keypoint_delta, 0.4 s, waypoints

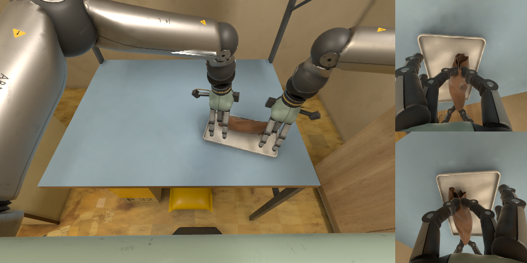R 257 509 374, -5 99 9, -28 7 -96, 0, tips 0 -11 145, 23 77 146, 0 6 147, -23 78 145. L 92 509 423, 14 99 9, 27 -13 95, 0, tips 0 7 145, 23 -78 145, 0 -10 146, -23 -78 145. Base. Camera 576, 0 82 57, 100 0 0

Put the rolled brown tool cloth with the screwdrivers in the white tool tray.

R495506488501501498498501489t500528483i500500500m500460471r500500500 L496506489497501492497500492t500474484i500500500m500539475r500499500 B500500500
